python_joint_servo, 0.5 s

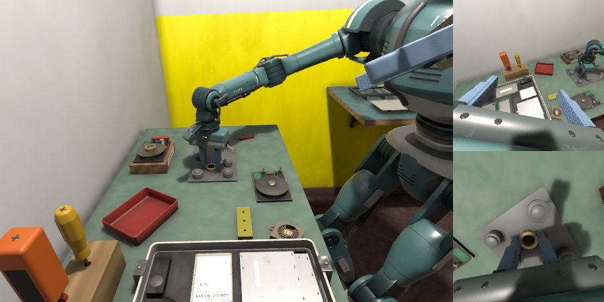R joints 64 23 -69 65 -115 89 -20, 565 -165 21, 0 0 -100, 84 -54 0, 33. L joints 16 85 14 136 -98 58 6, 432 268 381, 81 -36 -46, -54 -78 -33, 110. Torso joints 388. Base. Camera 657 532 461, -17 -86 -49, -98 22 -3
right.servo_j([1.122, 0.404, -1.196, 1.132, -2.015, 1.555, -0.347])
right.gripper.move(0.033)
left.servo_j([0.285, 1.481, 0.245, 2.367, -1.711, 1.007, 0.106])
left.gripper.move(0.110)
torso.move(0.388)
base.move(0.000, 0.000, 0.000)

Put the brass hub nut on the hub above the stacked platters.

right.servo_j([1.168, 0.430, -1.191, 1.225, -1.978, 1.626, -0.394])
right.gripper.move(0.000)
left.servo_j([0.285, 1.480, 0.246, 2.367, -1.711, 1.009, 0.105])
